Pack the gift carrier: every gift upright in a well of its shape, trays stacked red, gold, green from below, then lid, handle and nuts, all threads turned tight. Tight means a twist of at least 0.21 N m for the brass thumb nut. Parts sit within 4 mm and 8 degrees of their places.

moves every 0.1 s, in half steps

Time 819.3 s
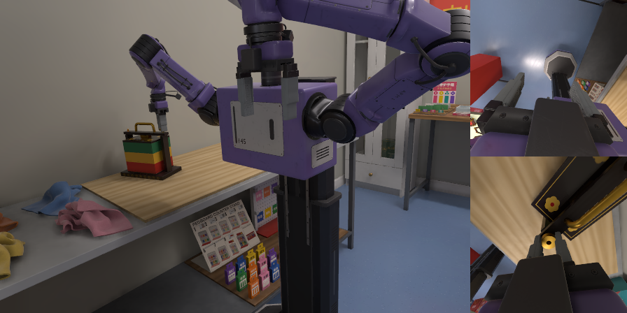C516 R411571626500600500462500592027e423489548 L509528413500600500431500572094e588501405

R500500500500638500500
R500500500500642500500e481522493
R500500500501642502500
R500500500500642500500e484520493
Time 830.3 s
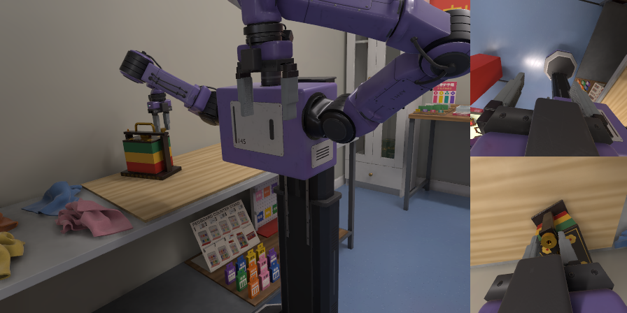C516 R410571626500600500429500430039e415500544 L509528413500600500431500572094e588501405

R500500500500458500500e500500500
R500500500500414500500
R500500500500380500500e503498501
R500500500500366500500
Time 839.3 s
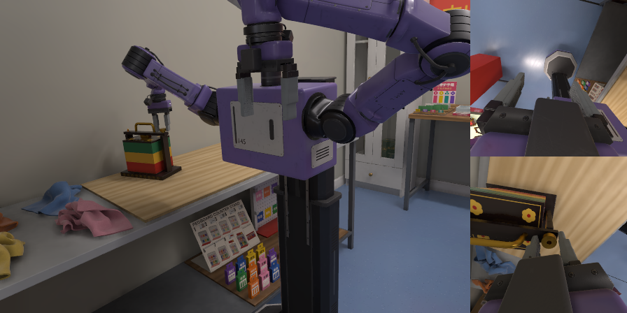C516 R410572626500600500600500497039e417497545 L509528413500600500431500572094e588501405

R500500500500362500500
R502500499500364500500e507492503
R500500500500364500500
R500500500500362500500e508490505
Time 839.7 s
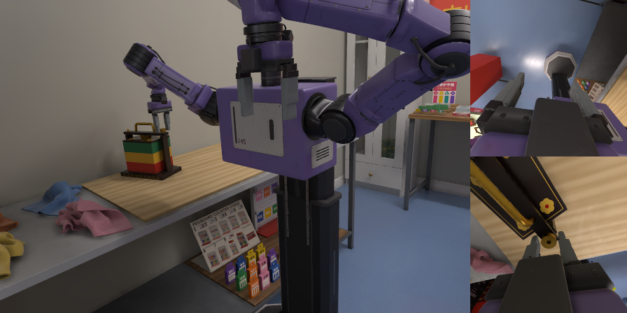C516 R410571626500600500573500568039e419495545 L509528413500600500431500572094e588501405

R500500500500362500500
R500500500500362500500e509488504
R500500500500362500500
R500500500500362500500
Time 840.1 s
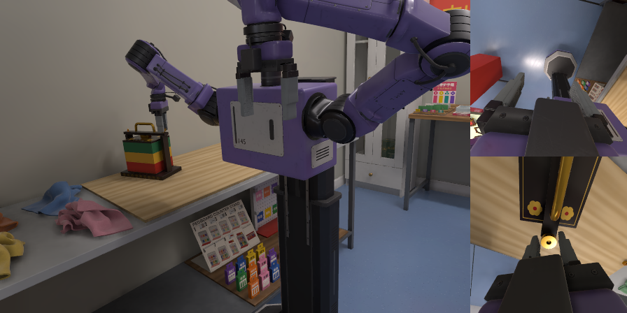C516 R410572626500600500503500600039e420493547 L509528413500600500431500572094e588501405

R500500500500362500500e515482505
R500500500502362499500
R502498499502362499500e515484505
R500500500501364502500
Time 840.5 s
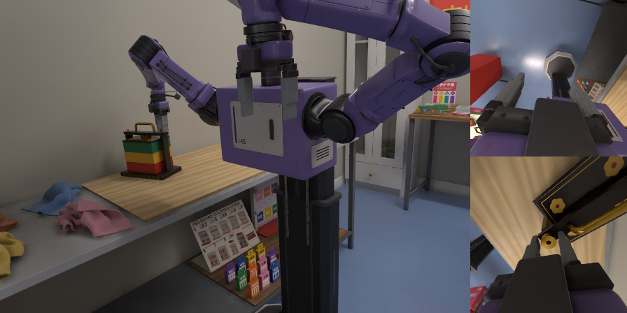C516 R410572626500600500431500573039e423490548 L509528413500600500431500572094e588501405

R500498500500364500500e520480509
R500500500500364500500
R500500500500386500500e517484508
R500502500500426500500
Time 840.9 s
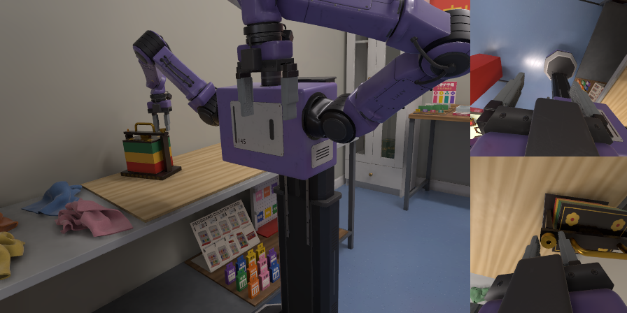C516 R410572626500600500400500509039e427486550 L509528413500600500431500572094e588501405

hold
hold
hold
hold
R500500500500502500461
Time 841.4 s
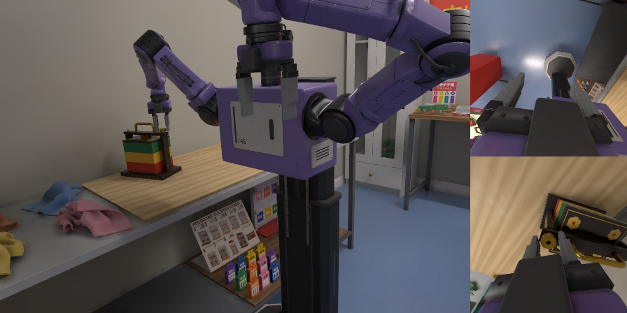C516 R410572626500600500400500500039e427486550 L509528413500600500431500572094e588501405

hold
hold
hold
R500500500501522502500
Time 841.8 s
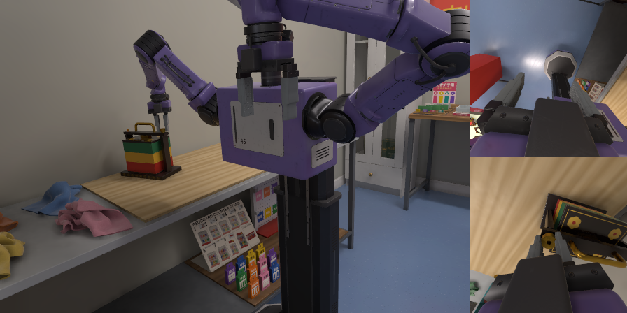C516 R410572626500600500400500501027e427486550 L509528413500600500431500572094e588501405

R500500500501564502500
R500500500500604500500e481518488
R500500500500628500500
R500500500500636500500e475526487
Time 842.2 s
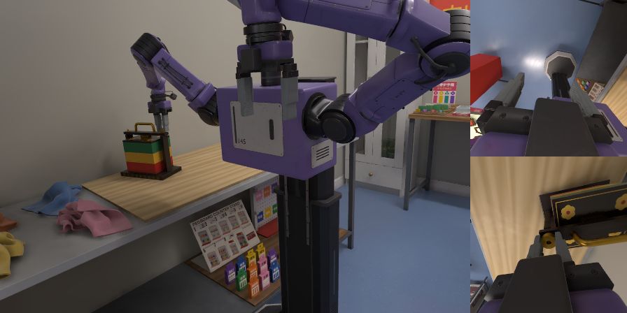C516 R410572626500600500416500554027e425488549 L509528413500600500431500572094e588501405

R500500500500638500500
R500500500500638500500e478522488
R500500500500638500500
R500500500500638500500e482520490
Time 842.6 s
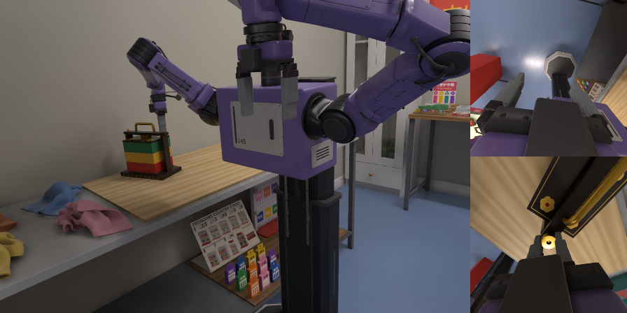C516 R410572626500600500479500598027e422491547 L509527413500600500431500572094e588501405

R500500500500638500500
R500500500500638500500e484520493
R500500500500636500500
R500500500500636500500e487516494
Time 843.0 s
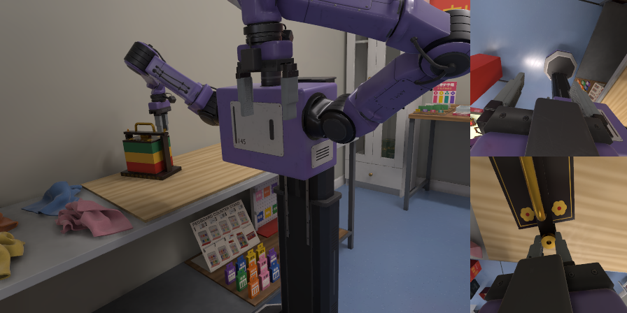C516 R410572626500600500554500584027e419494546 L509528413500600500431500572094e588501405

R500500500500638500500
R500500500500638500500e488514496
R500500500500638500500
R500500500500638500500e490514495
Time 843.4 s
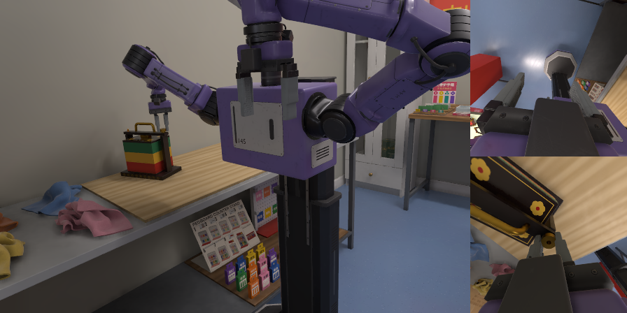C516 R410572626500600500598500521027e418496545 L509528413500600500431500572094e588501405

R500500500500638500500
R500498500500638500500e492514498
R500498500500638500500
R500498500500638500500e492512498
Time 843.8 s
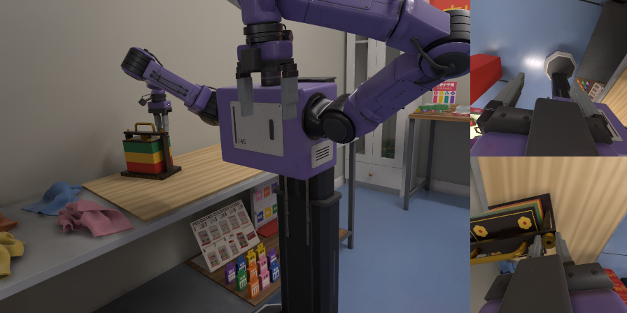C516 R410572626500600500584500446027e416498544 L509528413500600500431500572094e588501405

R500498500500638500500
R500498500500638500500e493510500
R500498500500638500500
R500498500500638500500e494508499
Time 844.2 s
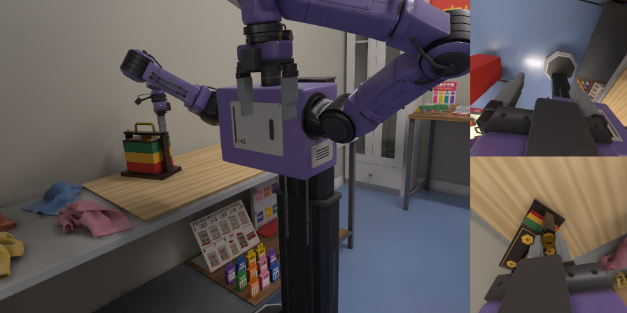C516 R410572626500600500521500402027e415499544 L509528413500600500431500572094e588501405

R500498500500638500500
R500498500500636500500e494508499
R500498500500636500500
R500498500500614500500
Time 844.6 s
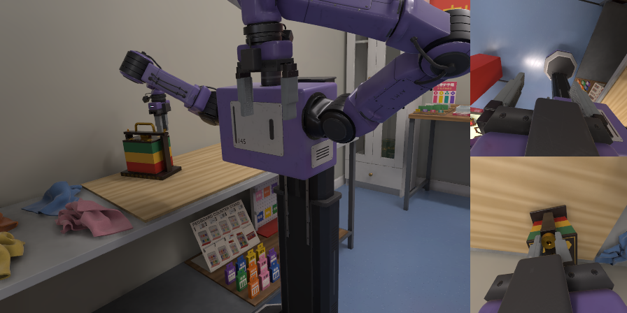C516 R410572626500600500447500415027e415500544 L509528413500600500431500572094e588501405

R500498500500574500500e498504501
hold
hold
hold
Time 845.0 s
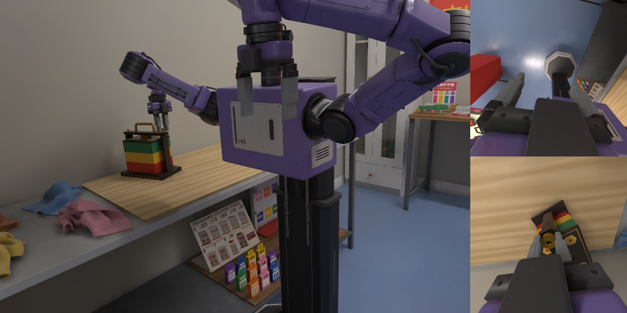C516 R410572626500600500429500430027e415501544 L509528413500600500431500572094e588501405

hold
R500498500500500500512
hold
hold
hold
